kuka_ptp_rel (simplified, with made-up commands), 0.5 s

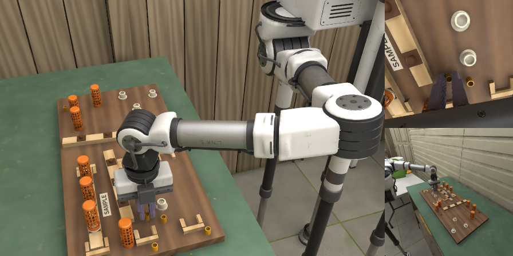R joints -84 98 95 115 85 81 62, 638 201 43, 0 -1 -100, -100 4 0, 11. Torso joints 627. Base. Camera 708 753 702, -24 -75 -62, -95 30 0

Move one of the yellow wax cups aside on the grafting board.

PTP_REL {A1 -7.22, A2 1.92, A3 -3.03, A4 1.14, A5 -2.92, A6 2.25, A7 5.95}
GRIP(9.4)
